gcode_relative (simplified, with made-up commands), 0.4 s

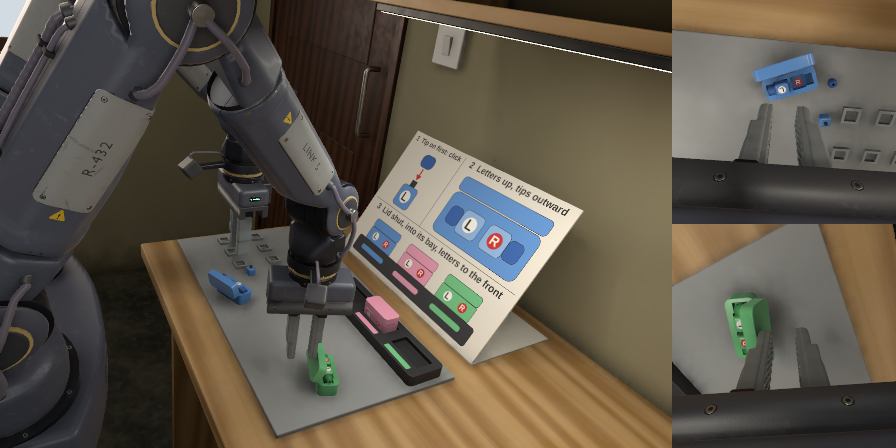R 416 -190 67, -1 0 -100, -94 35 1, 19. L 400 36 115, 0 0 -100, 0 100 0, 19. Base. Camera 131 -673 531, 49 76 -43, 87 -48 13

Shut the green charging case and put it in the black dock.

T1 G91 G1 X18.4 Y-7.3 Z-8.1 A0.0 B-0.4 C0.5 S19.2
